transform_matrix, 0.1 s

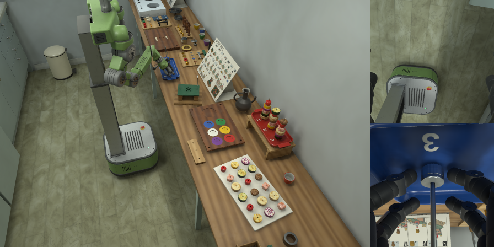R 425 30 884, 56 -5 -83, 9 100 0, 31, tips 19 -23 147, 18 24 147, -18 23 146, -18 -23 147. L 95 750 933, 0 0 -100, 100 10 0, 126, tips 18 74 147, 18 -74 147, -18 -74 147, -18 74 147. Base. Camera 4 -1731 2141, 20 67 -71, 96 -29 0
right matrix: -0.824 0.086 0.560 0.425 0.071 0.996 -0.049 0.030 -0.563 -0.001 -0.827 0.884; gripper: 0.031; thumb: 0.019 -0.023 0.147; index: 0.018 0.024 0.147; middle: -0.018 0.023 0.146; ring: -0.018 -0.023 0.147
left matrix: -0.096 0.995 0.001 0.095 0.995 0.096 -0.001 0.750 -0.001 0.001 -1.000 0.933; gripper: 0.126; thumb: 0.018 0.074 0.147; index: 0.018 -0.074 0.147; middle: -0.018 -0.074 0.147; ring: -0.018 0.074 0.147
base: 0.000 0.000 0.000

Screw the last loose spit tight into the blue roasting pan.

right matrix: -0.761 -0.376 0.529 0.424 -0.307 0.927 0.217 0.035 -0.572 0.003 -0.821 0.885; middle: -0.018 0.024 0.147; ring: -0.018 -0.024 0.147
left matrix: -0.096 0.995 0.000 0.095 0.995 0.096 0.001 0.750 0.001 0.000 -1.000 0.934
